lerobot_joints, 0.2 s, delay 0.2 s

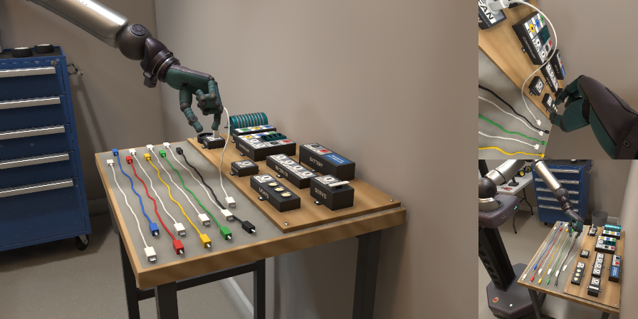R joints -68 71 -63 107 20 13 12, 552 20 938, -4 -65 -76, 100 -9 2, 8, tips 15 31 124, 15 64 125, 6 44 74, -10 40 66, -21 39 59. Torso joints 751. Base. Camera 265 -842 1190, 36 87 -34, 92 -39 -2
{"j1.pos": -67.7, "j2.pos": 71.1, "j3.pos": -63.1, "j4.pos": 106.7, "j5.pos": 19.5, "j6.pos": 13.3, "j7.pos": 11.9, "grip.pos": 8, "thumb_x.pos": 14.9, "thumb_y.pos": 30.9, "thumb_z.pos": 124.0, "index_x.pos": 15.4, "index_y.pos": 63.5, "index_z.pos": 125.2, "middle_x.pos": 6.3, "middle_y.pos": 43.7, "middle_z.pos": 74.2, "ring_x.pos": -9.7, "ring_y.pos": 39.9, "ring_z.pos": 66.0, "little_x.pos": -21.0, "little_y.pos": 39.4, "little_z.pos": 59.4, "t1.pos": 750.6, "forward.pos": 0.0, "left.pos": 0.0, "turn_left.pos": 0.0}

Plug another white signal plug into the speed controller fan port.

{"j1.pos": -56.3, "j2.pos": 79.1, "j3.pos": -59.3, "j4.pos": 107.1, "j5.pos": 18.8, "j6.pos": 3.7, "j7.pos": 11.0, "grip.pos": 8, "thumb_x.pos": 15.4, "thumb_y.pos": 29.8, "thumb_z.pos": 124.7, "index_x.pos": 15.3, "index_y.pos": 63.5, "index_z.pos": 125.1, "middle_x.pos": 6.2, "middle_y.pos": 43.7, "middle_z.pos": 74.0, "ring_x.pos": -9.7, "ring_y.pos": 40.1, "ring_z.pos": 65.3, "little_x.pos": -20.7, "little_y.pos": 39.4, "little_z.pos": 59.3, "t1.pos": 750.5, "forward.pos": 0.0, "left.pos": 0.0, "turn_left.pos": 0.0}
